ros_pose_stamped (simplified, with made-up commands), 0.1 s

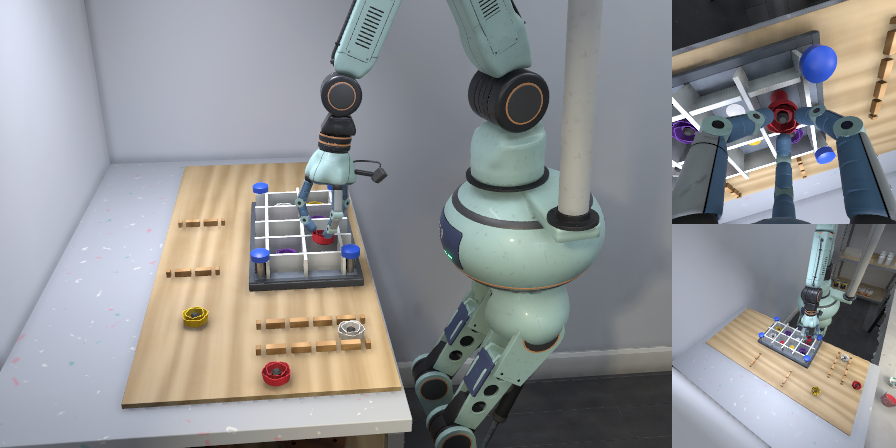R 353 110 99, 14 14 -98, 70 69 19, 27, tips 0 -21 146, 19 11 147, -19 11 147. Base. Camera 453 1255 685, -9 -89 -45, -99 11 0
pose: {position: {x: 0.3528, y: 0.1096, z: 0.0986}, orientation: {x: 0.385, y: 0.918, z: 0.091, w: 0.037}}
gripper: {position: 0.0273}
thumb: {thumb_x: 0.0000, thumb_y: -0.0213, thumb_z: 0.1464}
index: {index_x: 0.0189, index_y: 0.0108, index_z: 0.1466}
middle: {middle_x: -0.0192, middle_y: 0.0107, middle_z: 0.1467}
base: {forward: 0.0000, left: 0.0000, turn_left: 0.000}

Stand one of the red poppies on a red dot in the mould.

pose: {position: {x: 0.3540, y: 0.1114, z: 0.0826}, orientation: {x: 0.385, y: 0.918, z: 0.086, w: 0.038}}
gripper: {position: 0.0121}
thumb: {thumb_x: 0.0000, thumb_y: -0.0173, thumb_z: 0.1448}
index: {index_x: 0.0133, index_y: 0.0082, index_z: 0.1443}
middle: {middle_x: -0.0135, middle_y: 0.0077, middle_z: 0.1442}
base: {forward: 0.0000, left: 0.0002, turn_left: 0.000}
